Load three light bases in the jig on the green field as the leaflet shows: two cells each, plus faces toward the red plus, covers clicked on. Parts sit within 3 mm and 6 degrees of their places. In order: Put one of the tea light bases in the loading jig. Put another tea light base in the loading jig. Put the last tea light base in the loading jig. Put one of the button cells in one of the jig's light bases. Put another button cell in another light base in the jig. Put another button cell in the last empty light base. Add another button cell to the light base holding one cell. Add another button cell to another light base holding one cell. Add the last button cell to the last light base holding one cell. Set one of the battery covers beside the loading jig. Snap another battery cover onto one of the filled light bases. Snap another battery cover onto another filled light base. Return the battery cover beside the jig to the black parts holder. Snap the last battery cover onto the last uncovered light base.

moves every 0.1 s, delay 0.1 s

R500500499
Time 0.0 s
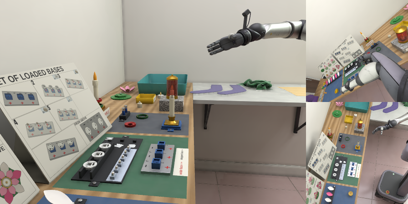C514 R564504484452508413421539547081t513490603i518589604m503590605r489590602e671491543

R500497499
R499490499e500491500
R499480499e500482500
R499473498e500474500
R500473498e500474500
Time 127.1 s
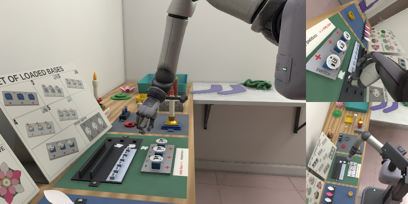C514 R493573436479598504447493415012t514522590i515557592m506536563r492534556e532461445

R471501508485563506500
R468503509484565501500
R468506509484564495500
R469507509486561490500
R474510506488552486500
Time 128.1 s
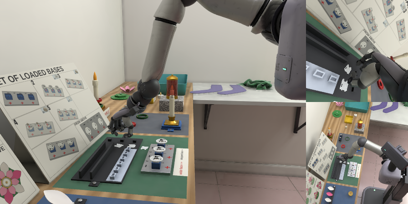C514 R473580441499600500411499545012t514522590i515557592m506536563r492534556e522467429

R500505500
hold
hold
hold
R500501498
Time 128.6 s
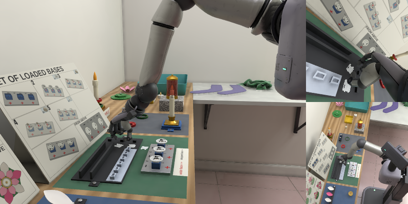C514 R472582441500600499412500547012t514522590i515557592m506536563r492534556e521470428

R499502498500501500500
R497504498
R497506498501502500500
R497507498
R499507498
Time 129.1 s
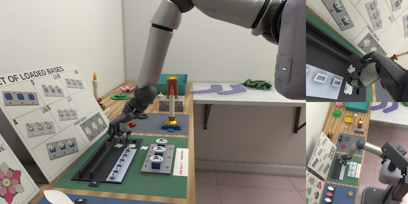C514 R471584441500600500412500548012t514522590i515557592m506536563r492534556e520471426

R499507499500501501500
R500507499
R501506500
R501503499
R502501498
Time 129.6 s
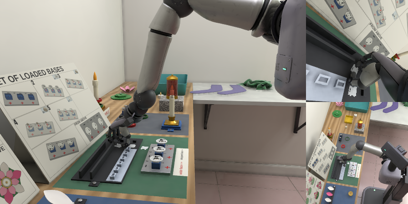C514 R471587441500600500413500549012t514522590i515557592m506536563r492534556e519474426

R503500497
R505500496
R506500496i499501500
R507500496
R506500496
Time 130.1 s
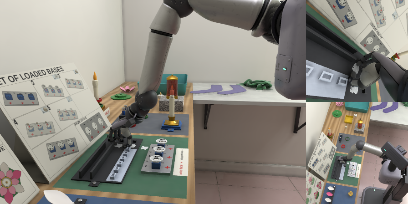C514 R472587440499600500413500549012t514522590i514557591m506536563r492534556e519474426

R505500497
hold
hold
R500500500
Ri500499500
hold
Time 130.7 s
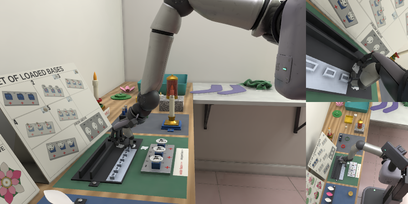C514 R474588439499600500413500549013t514522590i514558591m506536563r492534556e519474426

hold
hold
R500497499
R500493499t499498500i499503501
R500488499501501501500
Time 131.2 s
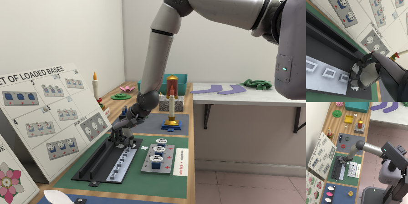C514 R473587439500600500413500549013t514522590i514557591m506536563r492534556e519474426

R501483499501504504500
R502482499502515510500t500499500
R503482498501528515500
R504485497499543517500e497497478
R503487497495555517500i500500499e497500479
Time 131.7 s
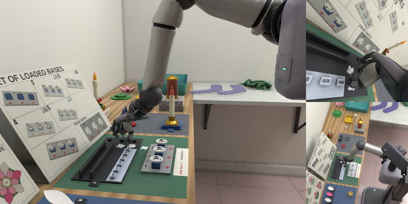C514 R473581439488599502425490565016t514520590i514560592m506536563r492534556e520470423

R503489497492563512500e497504488
R503492497489566506500e499505502
R502495496487565497500e498514517
R502500496486562490500
R501505497487551485500
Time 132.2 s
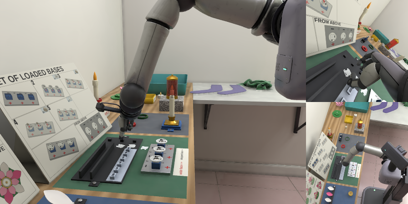C514 R474577439480598506507495600016t514520590i514560591m506536563r492534556e519471420

R501511497490538484500
R501513498494523488500
R501514498497511493500
R501511499
R501507499
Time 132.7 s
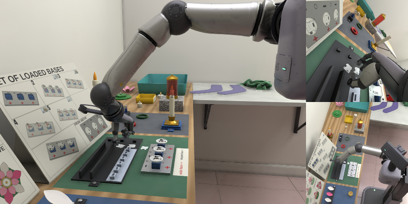C514 R474582438500600500549500587016t514520590i514560591m506536563r492534556e517486426

R500503499
R500501499
hold
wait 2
R501500500500499500500
R500501501
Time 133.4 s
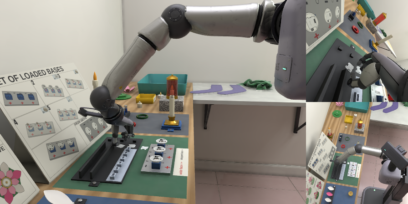C514 R474584438500600500549500587016t514520590i514560591m506536563r492534556e517488426

R499503502500497500500
R498504503500496500500
R498504504500496500500
R498504503500496500500
R499504502
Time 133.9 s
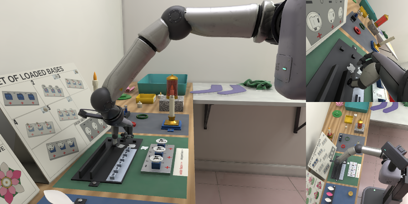C514 R474585439500600500545500589016t514520590i514560591m506536563r492534556e517489426

R500505501
R500505500
R500505500
R500504499
R501504499
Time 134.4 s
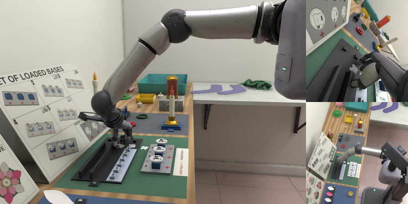C514 R473587440500600500543500590016t514520590i514560591m506536563r492534556e517491426

Ri500500501
hold
hold
Rt500505500i500496501
hold
Rt501504500
